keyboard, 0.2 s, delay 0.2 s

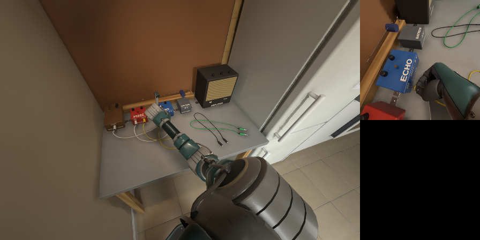R -130 635 606, -50 72 48, 87 42 27, 0, tips 14 43 122, 17 53 124, 7 45 62, -10 43 56, -22 42 51. Base. Head -46 47. Camera 684, 0 74 68, 100 0 0

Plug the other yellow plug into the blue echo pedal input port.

> z8 thumb 1 -6 -1 index -1 5 -1 middle 0 0 3 ring 1 0 2 little 0 0 2
